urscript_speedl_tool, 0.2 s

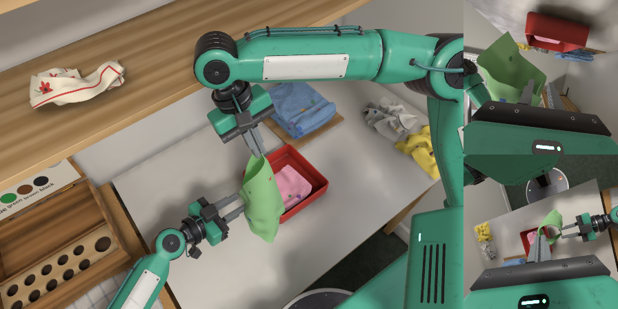R 19 520 380, 31 93 -17, -87 20 -46, 2. L -33 756 381, 77 21 60, -61 0 79, 28. Base. Camera 938, -5 81 58, 100 7 0

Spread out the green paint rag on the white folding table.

speedl(in_tool([0.000, 0.000, 0.000, 0.00, 0.00, 0.00]), a=5) # right
rq_move(255) # right
speedl(in_tool([-0.001, 0.002, 0.013, 0.00, 0.00, 0.00]), a=5) # left
rq_move(190) # left
set_base([0.000, 0.000, 0.00])
